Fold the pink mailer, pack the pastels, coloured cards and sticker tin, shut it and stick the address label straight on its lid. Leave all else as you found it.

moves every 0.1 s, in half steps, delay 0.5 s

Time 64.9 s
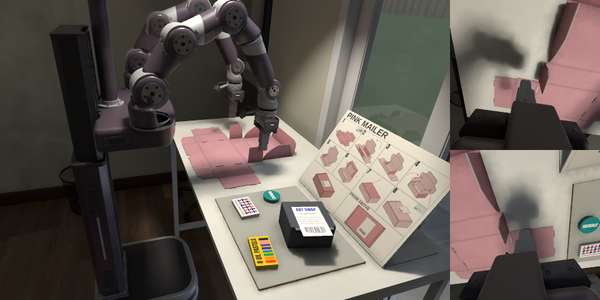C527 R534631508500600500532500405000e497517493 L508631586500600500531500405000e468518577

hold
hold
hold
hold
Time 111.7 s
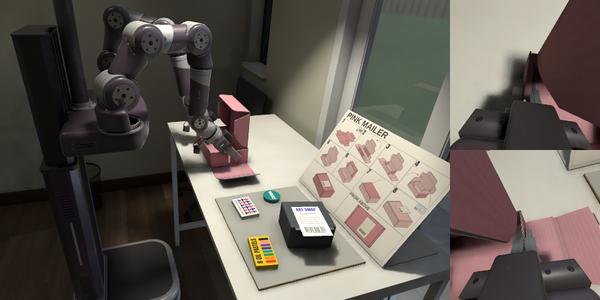C527 R515645516566572520528501404006e475535503 L497649567556581517529500404013e442538558

hold
hold
hold
hold
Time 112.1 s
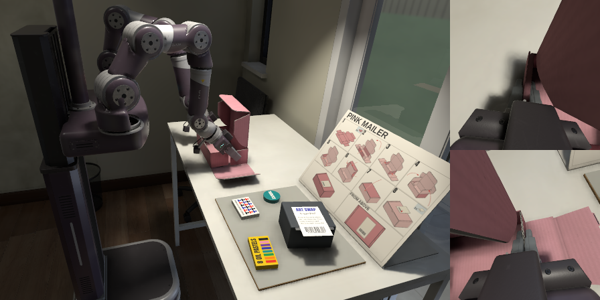C527 R515645516566572520528501404006e475535503 L496649568556581520528504404014e443538557

hold
hold
L500524511
L500518511
L500512511
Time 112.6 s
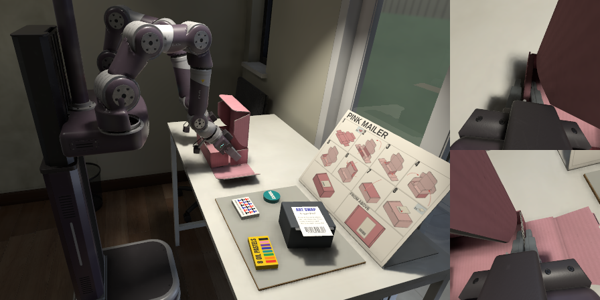C527 R515645516566572520528501404006e475535503 L496649568556580522528507404018e443538556

L500506511
L499502509
L499498509
hold
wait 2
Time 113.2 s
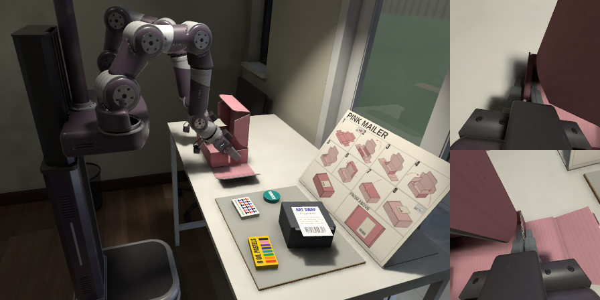C527 R515645516566572520528501404006e475534503 L497649568556580523528507404019e443537556

R499516498 L498504505
R500518496 L497504508
R500518496
R500518496
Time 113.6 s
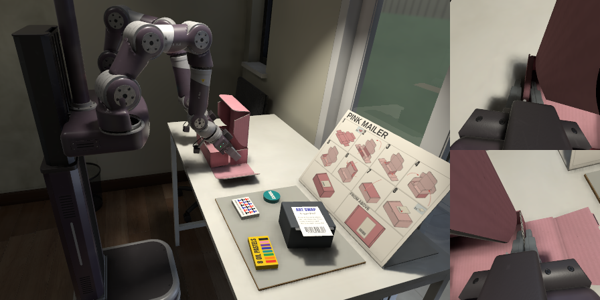C527 R515645516566572520529500404006e474534503 L497648569558578524529508405019e443537556

L497508508
L497514508
L497520508
L497526508
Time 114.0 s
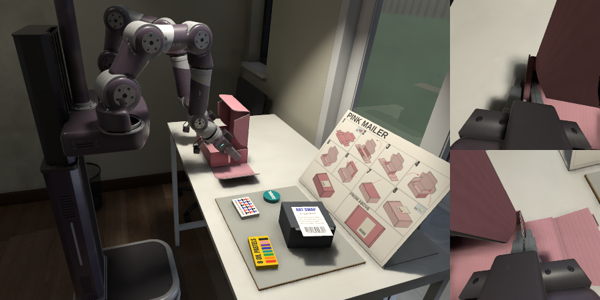C527 R515645516566572520530500405006e475534503 L497648569559577524529508405019e443537556

L495532509
L495534509
L496534511
L496536511
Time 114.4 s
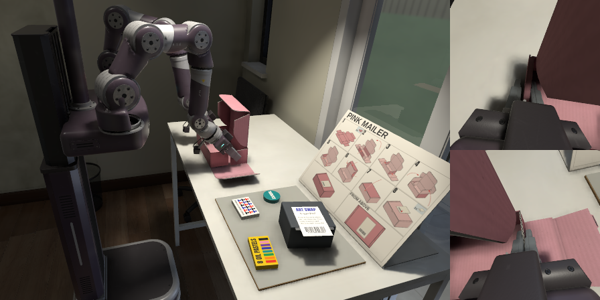C527 R515645516566572521530500405006e475534502 L497648569559577524529508405019e443537556

hold
hold
hold
R499516498499502503510 L500522504496500491500
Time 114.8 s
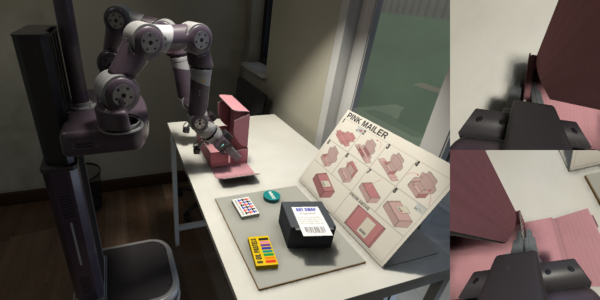C527 R515645516566572521530499405006e475535502 L497649569558578523529507405019e443538556

R498512496499502503514 L502512499489500490500
R494500496 L503510501
R483476496 L502510504500502489491
R469458494
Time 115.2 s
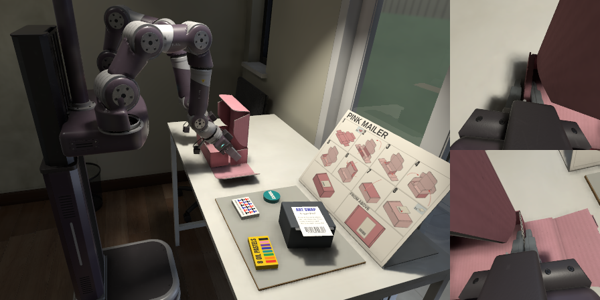C527 R515645516566572521530499405006e475535502 L496649569557579523529507404019e443538556

R460450487501500502494
R464450476497500514500
R475458463492498527490 L499512503502500495494
R503474440494496527500
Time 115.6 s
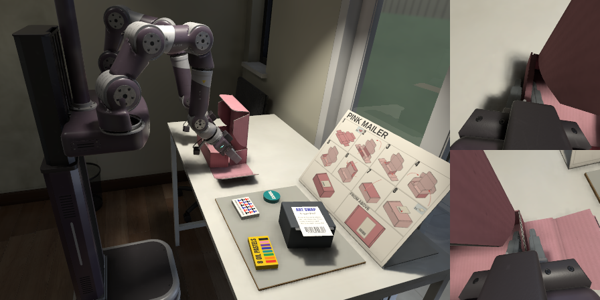C527 R514646515565573520530499405020e475534502 L497649568558580518529501404018e442537558

R530488422499498522494
R545500411504500515500
R549506411508502508500
R541510419519502503500
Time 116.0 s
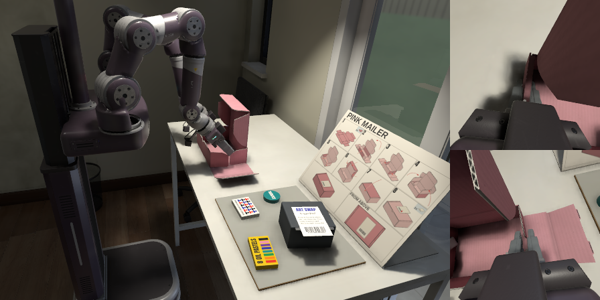C527 R506635512562576520530500405014e469523498 L497649568559579517529500404013e442538558

R534512427530502498500
R523518438533504497500
R517522449534504498500
R510534467536502502500
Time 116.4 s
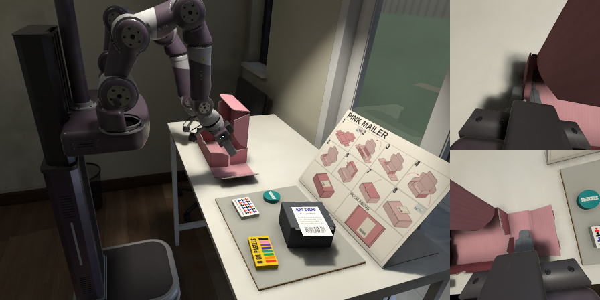C527 R511632496548585521532505405000e472515481 L497649568559579518529500404013e442538558

R507546480535502505500
R502552490531500506500
R498550501529500507500
R493532518520500507500
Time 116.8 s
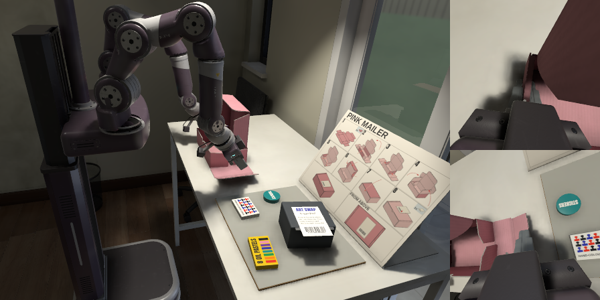C527 R519635480549580536530524407000e481520460 L497649568559579518529500404013e442537558

R486512534511500504510
R485500541504500500509
R487490540502500499512
R493472529
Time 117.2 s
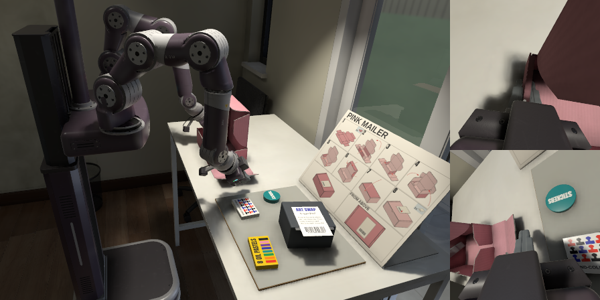C527 R521644475546570555527548417000e488535444 L497649568559579518528500404013e441538558

R492458523500500500517
R494450522
R491450530500500500512
R489454540
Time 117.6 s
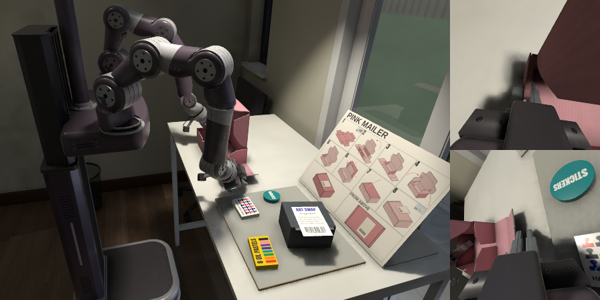C527 R518648480544565562526557422008e491542444 L497649568559579518528500404013e442538558

R486456548500500500504
R482464555
R482474560
R480484561
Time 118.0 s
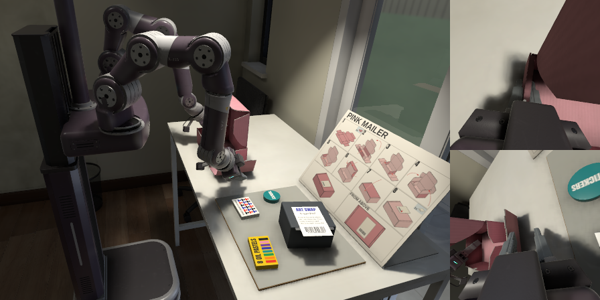C527 R517640485545564562526557422038e488534449 L497649568559579518528500404013e442538558

R480490561
R481498556
R484506553
R482520549
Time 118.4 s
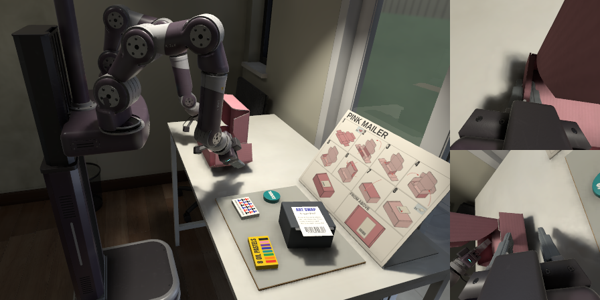C527 R514631494545565561525557422054e485525458 L497649568559579517528500404013e442538558

R487526540500498500496
R489528531496498500500
R492528523490498498500 L499512503
R496528515481498495500
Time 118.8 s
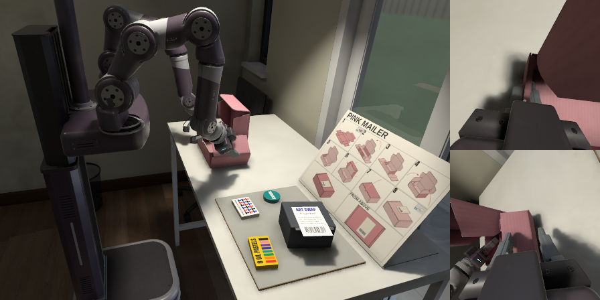C527 R510628506546565561525557422053e482522470 L497649568559579518529500404013e442538558

R499528509470498491495
R505526507465500489500
R507526506465500489500
R507522506462500488500
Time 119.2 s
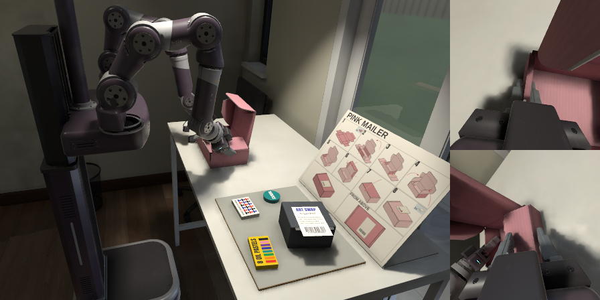C527 R507633515545565561525556421050e483527479 L497649568559579518529500404013e442537558

R507520506460500489497
R508518508462500488500
R509518505467500488486
R507512497477502492500
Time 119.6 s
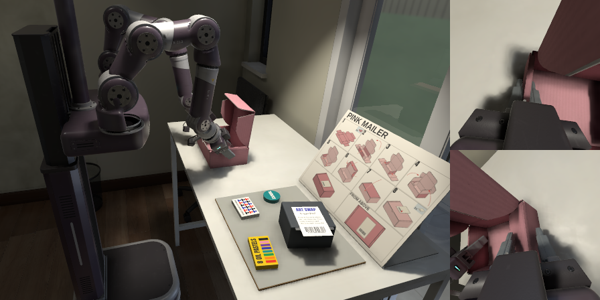C527 R507639517549572548529539413045e481529489 L497649568559579518529500404013e442538558

R507510497492500497490
R509510492500500500490
R509510490500500500490
R509508490497500499490
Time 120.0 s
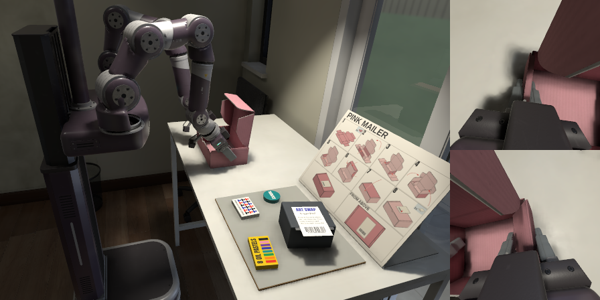C527 R509644518556579527531511406042e475530501 L497649568559579518529500404013e442538558

R508506492497502499492
R508506494500502500492
R507506495500500500493
R507506495497500499493
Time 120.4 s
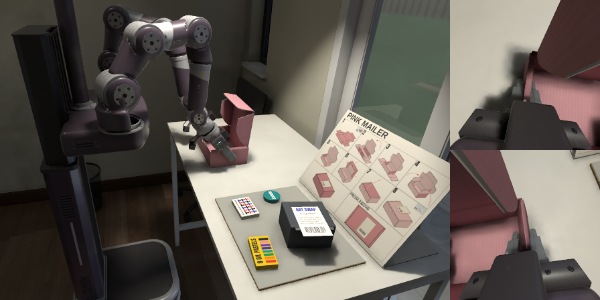C527 R509645516558579520532501405022e475531503 L497649569559579518529500404013e442538558

R507506495497500499493
hold
hold
hold
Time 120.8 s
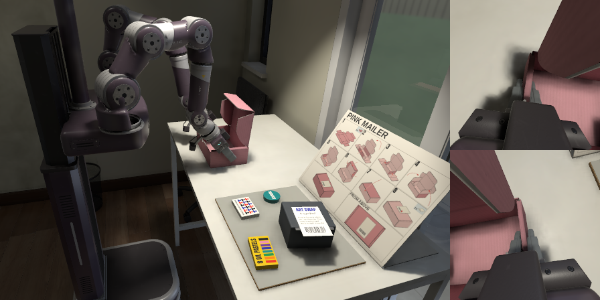C527 R510645516558579520531501405014e475531503 L497649569559579518529500404013e442538558

hold
hold
hold
hold
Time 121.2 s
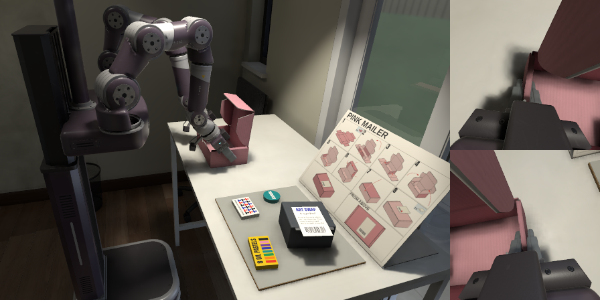C527 R510645515559579519531500405013e475531503 L497649569559579518529500404013e442538558

hold
R507504495497498497510 L500512500
R508502492491498495506 L499512503
R508502494491500493500
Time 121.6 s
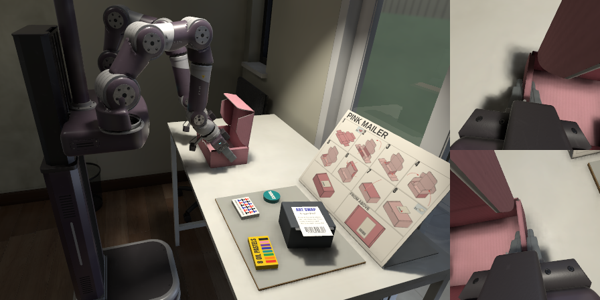C527 R510645515559579519531500405012e475531503 L497649569559579518529500404013e442538558

R507502497493500494500
R505506496496500495500
R505510496
R504516494
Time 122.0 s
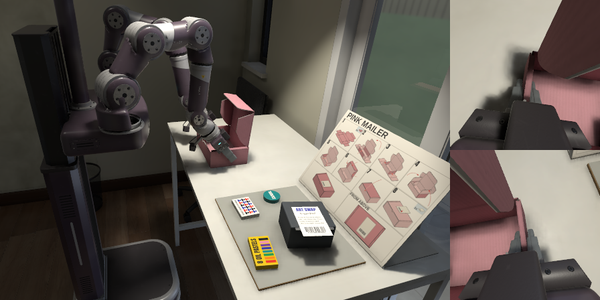C527 R510646515559579518531498405022e475532503 L497649569559579518529500404013e442538558

R504518494
R502520495
R504524494
R504528494
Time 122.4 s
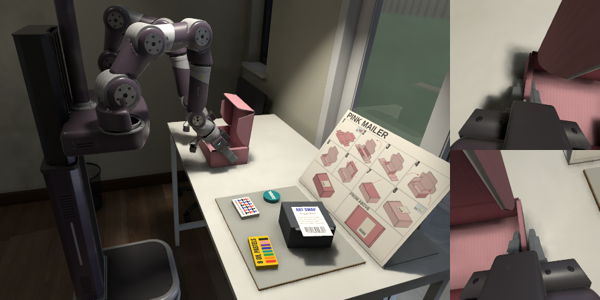C527 R511646515562577515532493405019e475533505 L497649569559579518529500404013e442538558

R504528494
R505528496
R505528496
R507528495
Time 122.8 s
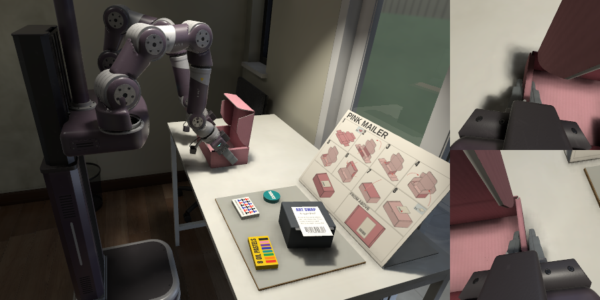C527 R511648515562578514531492405018e475534506 L497649569559579518529500404013e442538558

hold
hold
R503512503510500498500 L499504503501500497500
R499498507517500504500 L500496500500500500500
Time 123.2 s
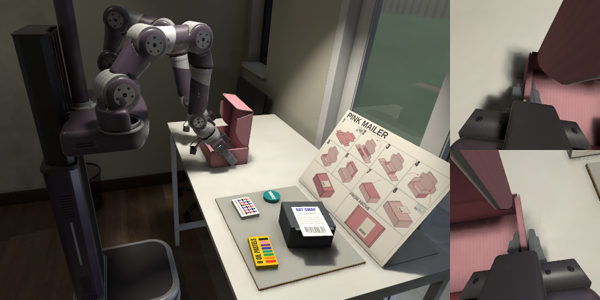C527 R511649514560579513531492405018e476535506 L497649569559579518529500404013e442538558

R501494506513500499500 L500494500
R502494504507500495500
hold
hold
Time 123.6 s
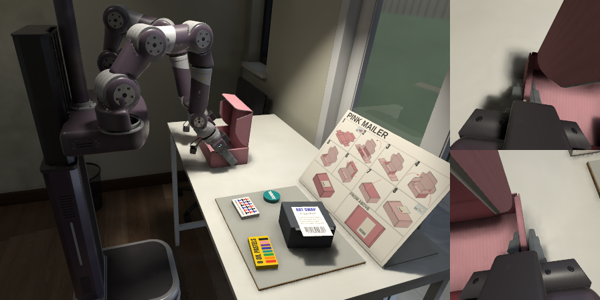C527 R510649514559580512531492405018e476534506 L497649569559579518529500404013e442538558

hold
R500500500501500497482 L499498498
hold
hold
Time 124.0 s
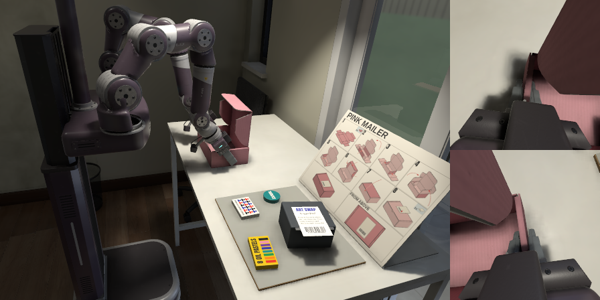C527 R510649516555581518531500405018e476533503 L497648569559579518529500404013e441537558

hold
L497498499
R500494500500496500500 L492494497500496500500
R501488502500492500500 L488488497498494501500
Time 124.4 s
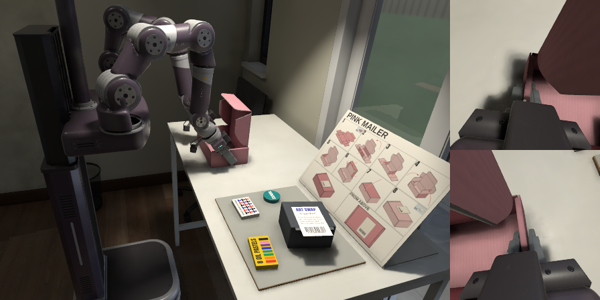C527 R510648516557580518531500405016e476533504 L497648569559579518529501404013e441537558

R501490502500490500500 L482490495497490499500
R502496504500486500500 L478496494499486498500
R502500506500484500500 L477498492500486500500
R502500506500486500500 L478498494500486500500
R500500504500488500500 L482498495499488498500
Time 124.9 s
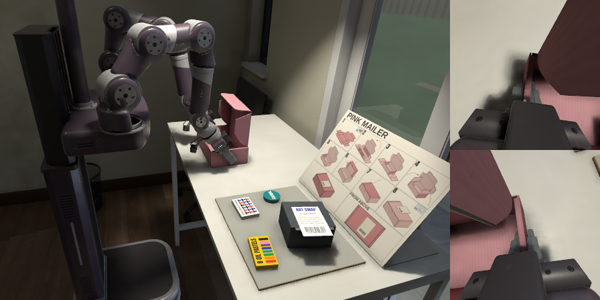C527 R510648516556580519532500405013e476533503 L496648569558579519531501405013e441536557

R499500503500490500500 L485498496499492498500
hold
hold
hold
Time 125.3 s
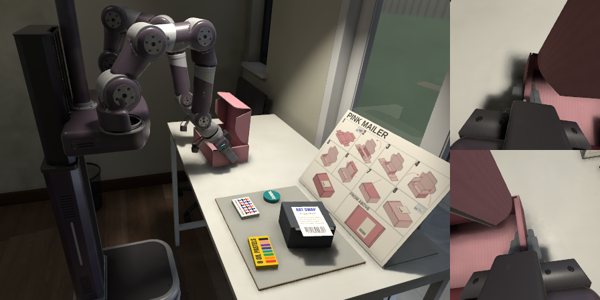C527 R511647516554580524540500409013e477532500 L492646568556579525540501408013e440534555

R498498501
hold
R496498500
R496498500
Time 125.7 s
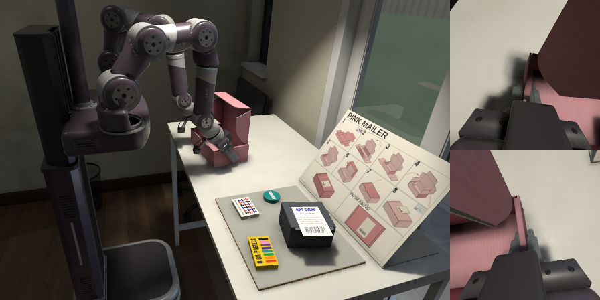C527 R512647517553580528546500411013e478532499 L489646568555579528546501411013e440534552

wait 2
B501496495
L499498498 B503484482
B506468465
B508458454
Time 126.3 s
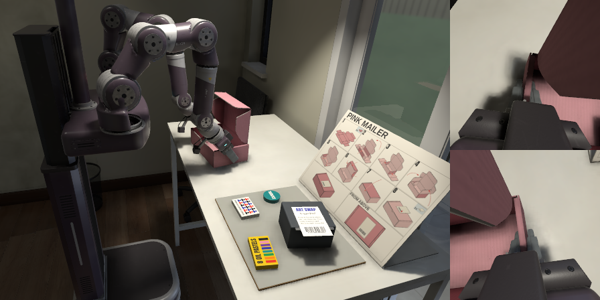C527 R511647517553580527546500411013e478532499 L489646568555579528545500411013e440534553

B508456452
L500498496500500500500 B507462459
B505476474
hold
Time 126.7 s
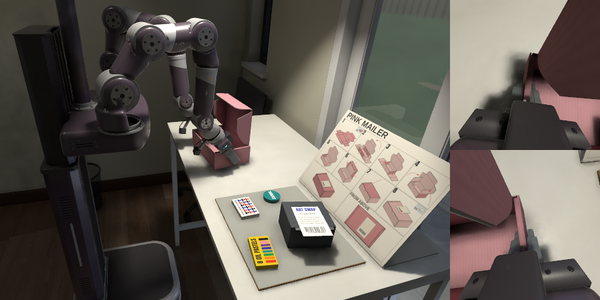C527 R513647510554580525543499410013e479532495 L493647561556579525542499409013e443534549

hold
hold
hold
hold
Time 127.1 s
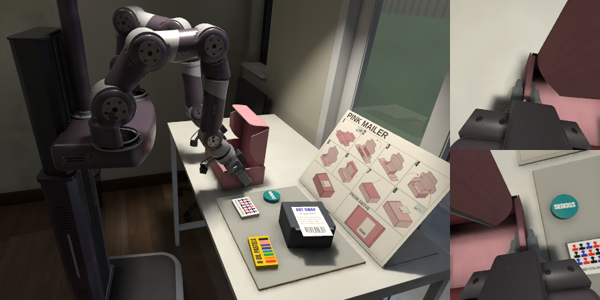C527 R522647476556580519531501405013e486532467 L509647529558579519530501405013e456534526

hold
hold
hold
hold
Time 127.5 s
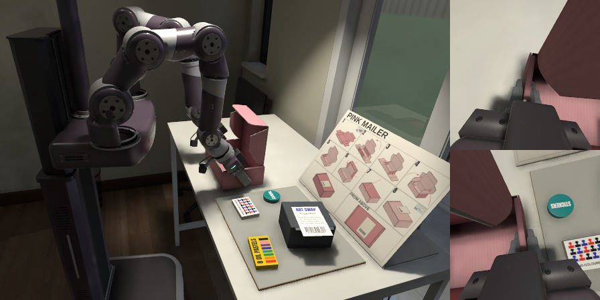C527 R521647477557580518530500405013e486532464 L508647531559579518529500404013e458534524

hold
R499504498500500500500 L499504498
R497508499 L497508499
R498508501 L498508501
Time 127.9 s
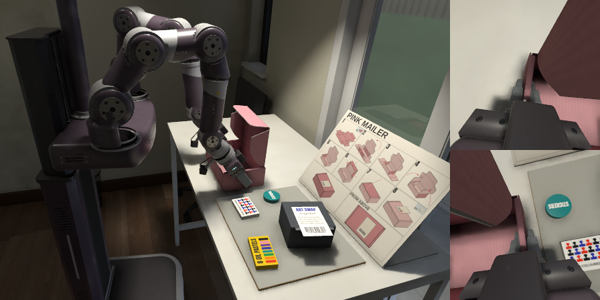C527 R522647476557580518530500405013e486532464 L508647530558579518529501404013e458534523

R498506501500500500513 L498504501500500500513
R498500501
R496494500 L496492500500500500515
R489470496 L488470497
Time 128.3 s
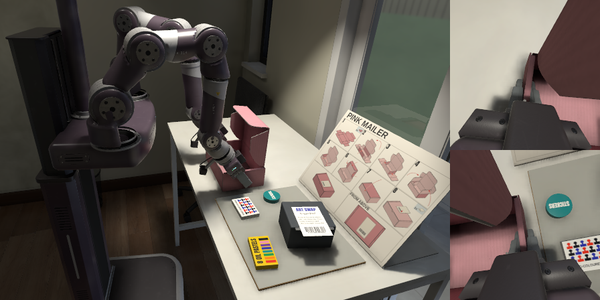C527 R522648476557580518530500405013e486532464 L508647530559579518529500404013e458534523

R480444493 L480444493
R467422490 L467424490
R461416486502502499506 L460418489
R470436471510510498500 L467442499501506506500
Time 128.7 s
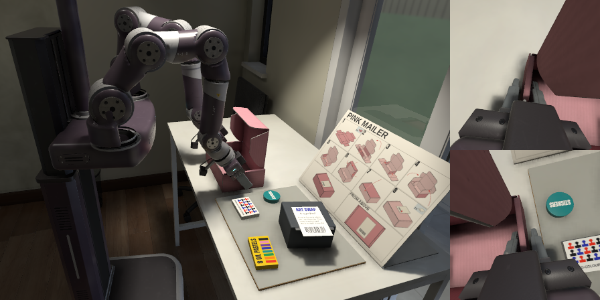C527 R522649476556581518530500405026e487533464 L508648530558579518529500404028e458535523

R486462458517520495503 L481472511500510511497
R495478463520520491500e495494478 L490488513500510511500e502476514
R496484471518514490500 L492492512502508510500
R495486474518510490500 L490494511501506508500
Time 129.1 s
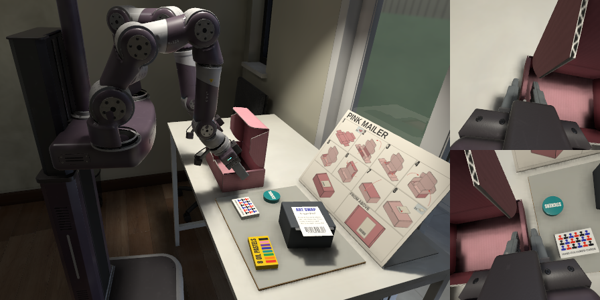C527 R517636474557580518530500405026e481523462 L503635528559579518529500404028e452525523

R494484472517512488506 L489492509501508506496
R493482464517518488500 L486488513500510511500
R496482456519524489505 L484488518501512513500
R502486449518528492500 L483486521501512513500
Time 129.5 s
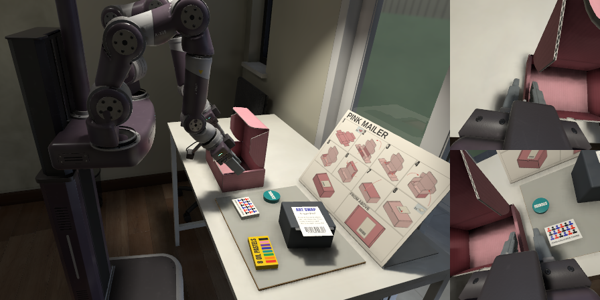C527 R513628467563575520519511402035e475515455 L499629530554583514522502403025e447516526

R505492446514528498504 L482486519502512514496
R509496444513530505500 L484486518500514515500
R513500444513530510505 L486486519500514515500
R514502446512530512500 L489486520502512514500
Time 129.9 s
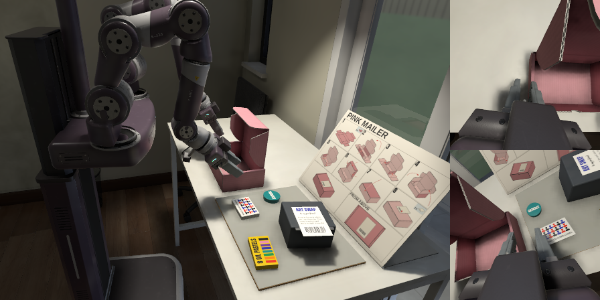C527 R512624460571567522509523403046e476517448 L497627532549586511515504401021e446513529

R513504444512532512504 L491488519502512514495
R513502444512532512500 L495488518501514513500
R514502446512530512505 L498486516501514513500
R513502449510528513500 L502486514501512513500
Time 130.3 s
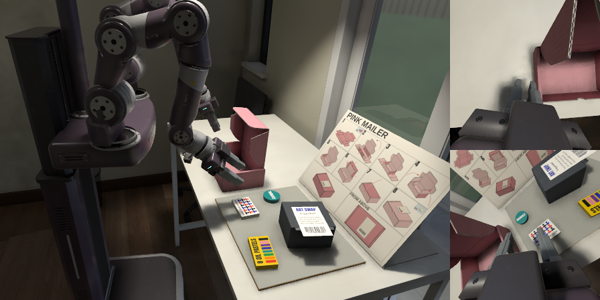C527 R514623448574565514488534407055e477517440 L494624536541591507505505400017e443509533

R512502451510528513504 L506488515501512513497
R511502454511528510500 L509488511499512513500
R510500457510526509500 L509492511500510511500
R507500460508524509500 L507492512502508510500
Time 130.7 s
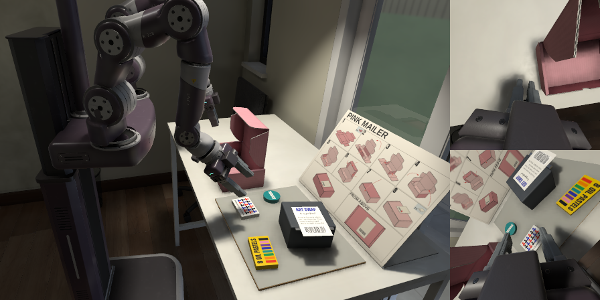C527 R518624436570571504464541416064e476514434 L492621540532595504493506400012e445504536

R505500465507520510500 L507490510501508508500
R505500472507518512504 L508490508501506508500
R506500473507518512500 L509492507501506506503
R506498473507518512503 L508492508501506506503
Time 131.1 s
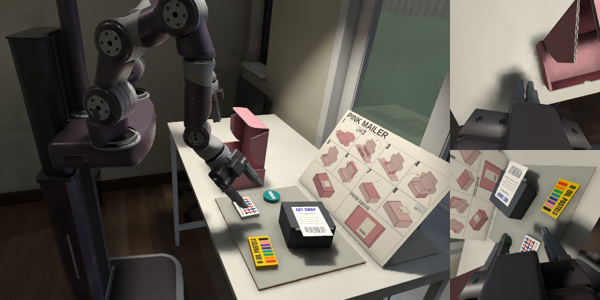C527 R521625426564577497444544430068e475512429 L494618543522597501484504401008e453499539

R504500474509518516500 L508492508501506506496
R506500473508518518500 L508490508501508506500
R506500473508516518500 L508490508501508506500
R504498474508516518504 L509492507501506506500
